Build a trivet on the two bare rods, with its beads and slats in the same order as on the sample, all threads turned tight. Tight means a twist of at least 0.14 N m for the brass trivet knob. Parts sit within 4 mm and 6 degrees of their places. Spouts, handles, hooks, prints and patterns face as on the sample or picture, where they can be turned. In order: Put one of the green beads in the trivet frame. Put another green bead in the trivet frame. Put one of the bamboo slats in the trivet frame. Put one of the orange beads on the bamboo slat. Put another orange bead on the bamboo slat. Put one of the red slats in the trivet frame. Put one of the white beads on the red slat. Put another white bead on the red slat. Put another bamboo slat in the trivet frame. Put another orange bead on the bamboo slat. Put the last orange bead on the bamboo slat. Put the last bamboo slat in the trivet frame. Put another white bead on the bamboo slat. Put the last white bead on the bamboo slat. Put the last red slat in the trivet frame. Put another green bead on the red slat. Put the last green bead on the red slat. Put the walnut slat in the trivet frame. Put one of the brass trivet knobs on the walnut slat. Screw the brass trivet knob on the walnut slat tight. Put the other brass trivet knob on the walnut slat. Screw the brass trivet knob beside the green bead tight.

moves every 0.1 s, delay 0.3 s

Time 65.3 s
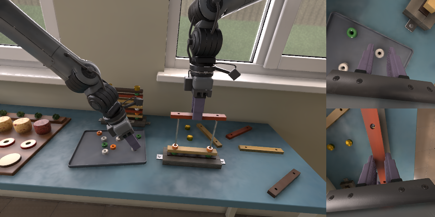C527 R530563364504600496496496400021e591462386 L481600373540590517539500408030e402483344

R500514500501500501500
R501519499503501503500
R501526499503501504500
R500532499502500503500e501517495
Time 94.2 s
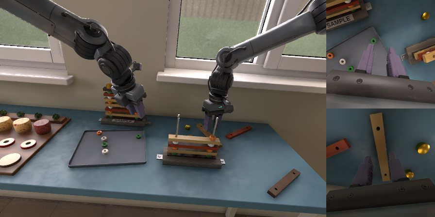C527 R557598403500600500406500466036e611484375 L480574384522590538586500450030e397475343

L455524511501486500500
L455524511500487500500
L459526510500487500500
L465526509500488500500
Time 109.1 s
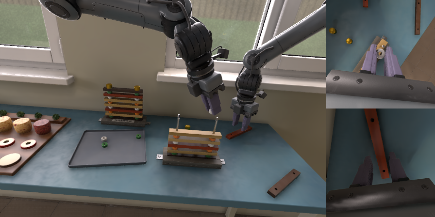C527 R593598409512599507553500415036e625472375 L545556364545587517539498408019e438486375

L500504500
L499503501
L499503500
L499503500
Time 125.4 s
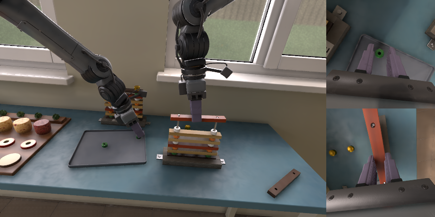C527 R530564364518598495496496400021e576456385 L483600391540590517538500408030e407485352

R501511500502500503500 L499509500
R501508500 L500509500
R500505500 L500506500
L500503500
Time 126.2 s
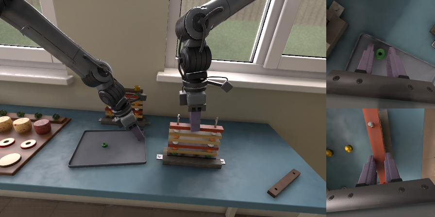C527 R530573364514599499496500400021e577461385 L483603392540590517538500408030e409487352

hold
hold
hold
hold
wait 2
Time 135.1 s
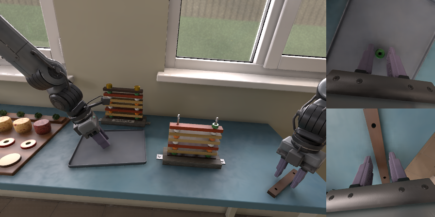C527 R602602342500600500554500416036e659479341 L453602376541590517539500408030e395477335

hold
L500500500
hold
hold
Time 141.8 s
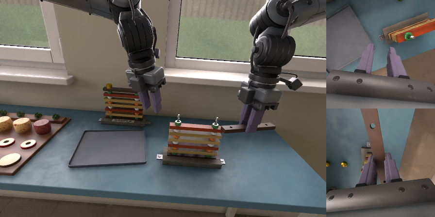C527 R563562354500600498520498402021e630468374 L495558366520597517586491450030e407478357

R455500512499509500500e454490509 L481497500495483503500
R459504512499508500500e463501503 L481496500495483502500e496486502
R471508508500505501500 L480496499494483502500e495480503
R483510504500502501500 L480496500494483503500e495482503
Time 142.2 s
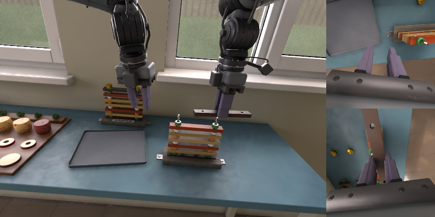C527 R544556360500600497504497400021e607458385 L486557366512598513597492476030e406475357

R494509502 L481497500494483503500e495483502
R499506500 L481497500495483502500e494482499
R500505500 L482496500495485502500e494484498
R500504500 L485497500495487502500e495489498
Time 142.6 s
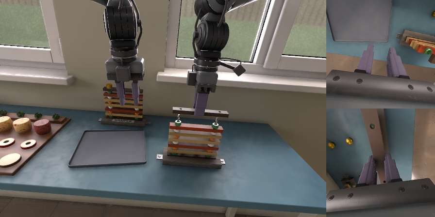C527 R530559364500600496496496400021e595460386 L477555366505600508600495502030e403468357

L491499500497492501500
hold
hold
hold
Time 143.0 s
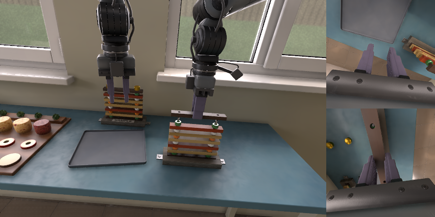C527 R530562364499600496496496400021e594461386 L470553366501600501597499523030e401461357

hold
R500500500
R500501500500500498500
R500503501500501496500
R499505501500501496500
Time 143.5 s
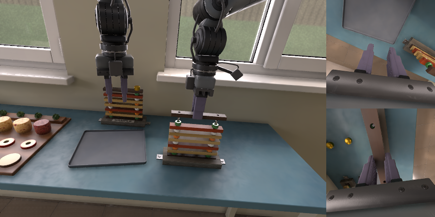C527 R530562364499600496496496400021e594461386 L469553366500600500596500528030e400461356

R499505500500499497500
R500506500
R500507500
R500507500502500502500
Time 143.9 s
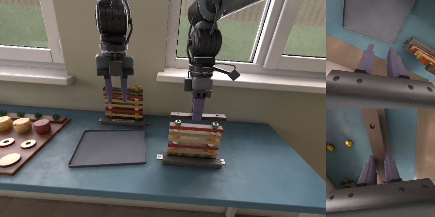C527 R530563364504600495495496400021e591462386 L469553366500600500596500528030e400461356

R500506499504500504500
R501504499503500505515
hold
hold
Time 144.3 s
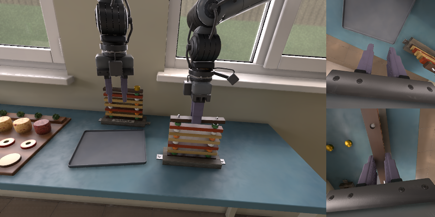C527 R530566364503600498496498400021e590464385 L469553366500600500596500528030e400461356

R499500500501500500500
hold
hold
hold
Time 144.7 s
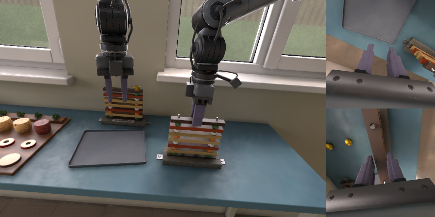C527 R530567364500600500496500400035e593465385 L469553367500600500596500528030e400461356

hold
R500487500
R500475501
R501474509500495500500
R502481515500490500500
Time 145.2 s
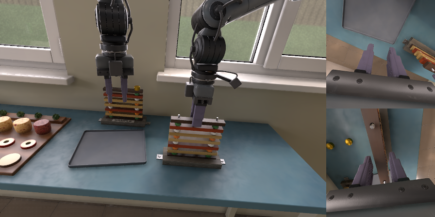C527 R530566364500600500496500400036e592465385 L469553366500600500596500528030e400461356

R503491519500486500500
R503500520500482499500
R503508519500481499500e500493501
R502513518500481500500
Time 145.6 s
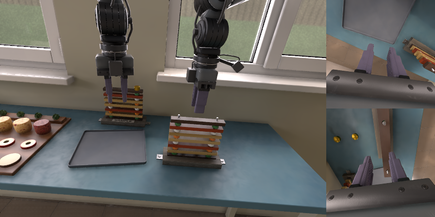C527 R531557368500600500504500400036e595458387 L469553366500600500596500528030e400461356

R502516516500481500500
R502518513500481500500
R501519511500481500500
R501519511500481500500
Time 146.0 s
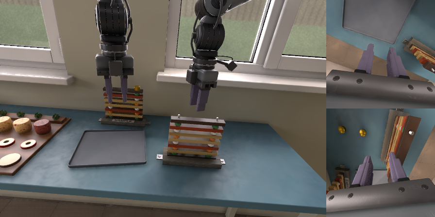C527 R532561377500600500535500406036e595455387 L469553367500600500596500528030e400461356

R501520511500481500500
R502520510500481500500
R501520509500481501500
R501520510500481501500
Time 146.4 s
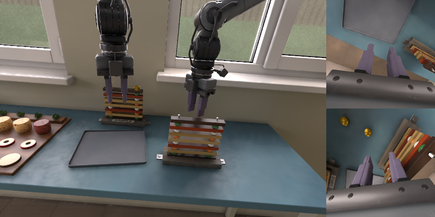C527 R533569382501600500560500420036e594457387 L469553366500600500596500528030e401461356

R501520510500481500500e497514497
R501520510501481500500e500519496
R501521508501481500500e502520495
R501520509500481500500e499518495
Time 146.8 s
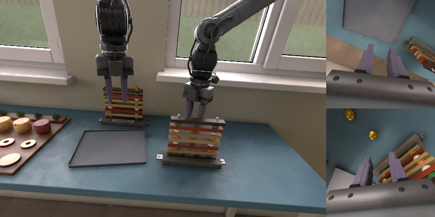C527 R534578386500600500581500441036e591460386 L469553366500600500596500528030e401461356

R501520509500481500500e498517495
R501521509500481500500e498517494
R501522507500481500500e497517493
R501521507500482500500e497517493
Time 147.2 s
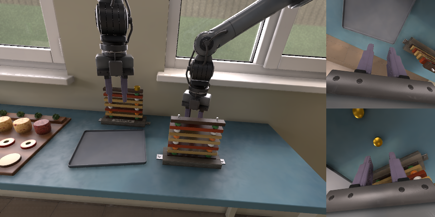C527 R534587390500600500594500467036e591469384 L469553366500600500596500528030e400461356

R501520506501488500500e498518492 L500500500
R501517504501494500500e498515493
R500511502e498507496
hold
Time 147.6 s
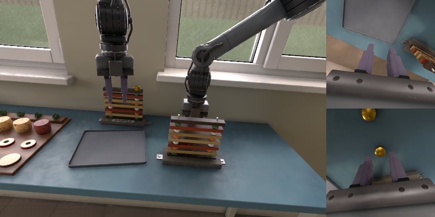C527 R535597394500600500600500493036e589477381 L469553366500600500596500528030e400461356

hold
hold
R500504500
R500508499
R500509499
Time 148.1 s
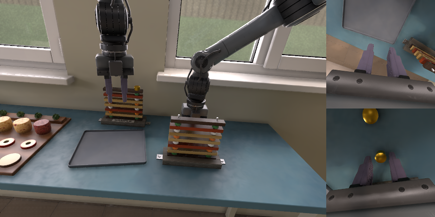C527 R535600394500600500600500496036e588481379 L469553367500600500596500528030e400461356

R500509499e500509495
R500508500e502510494
R500506500e502508495
hold
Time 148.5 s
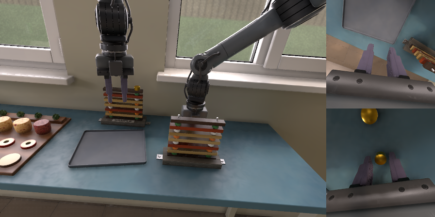C527 R535603394500600500600500496036e587482378 L469553366500600500596500528030e400461356

hold
hold
R500500500500500500464
hold
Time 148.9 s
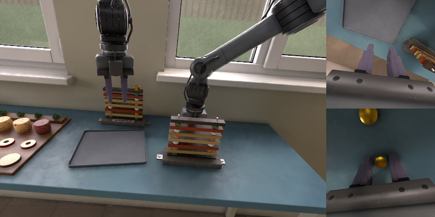C527 R535606394500600500600500496036e587486377 L469553366500600500596500528030e400461356

hold
hold
hold
hold
hold
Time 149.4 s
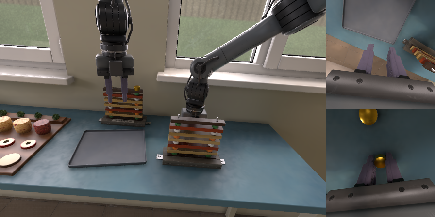C527 R535606394500600500600500496024e587486377 L469553366500600500596500528030e400461356

hold
R500489499
R500478497500498500500
R501475495500491500500
R501477490499484500500
R501478487499481500500
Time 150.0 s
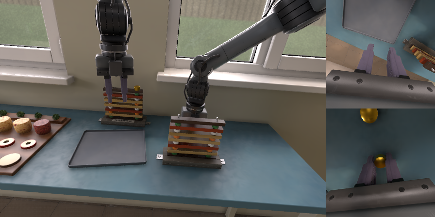C527 R535602394500600500600500497024e588485377 L469553366500600500596500528030e400461356

R501479487500481500500
R503479489500482500500
R504479489500482500500
R505479490500481500500
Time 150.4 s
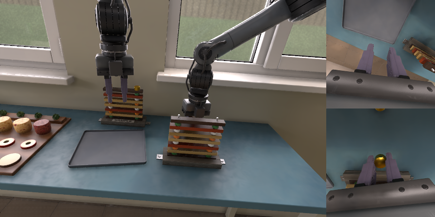C527 R535592389500600500598500520024e592477381 L469553366500600500596500528030e400461356

R506478490499481500500
R506478491499482500500
R506478491500482500500
R506478491500481499500e502477505
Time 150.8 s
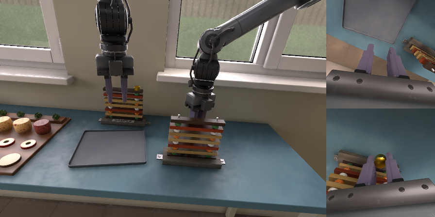C527 R537583384500600501588500547024e595469384 L469553366500600500596500528030e400461356

R506478491500481499500e502475505
R506478492500481500500
R507478492500482500500
R507478491499482500500
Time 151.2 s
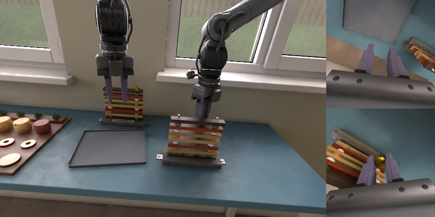C527 R539574381500600500574500567024e598460386 L469553366500600500596500528030e400461356

R507479490499481500500
R508480489500481500500
R509481488500482500500
R509486485500482500500
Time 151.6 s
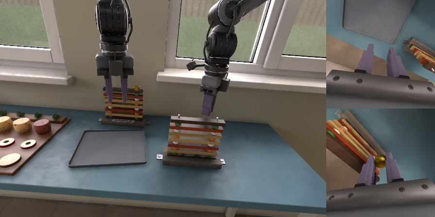C527 R542564377500600500552500586024e600450387 L469553366500600500596500528030e400461356

R509492483500482500500
R508502485500487500500
R505510491500491499500
R502508495500480499500
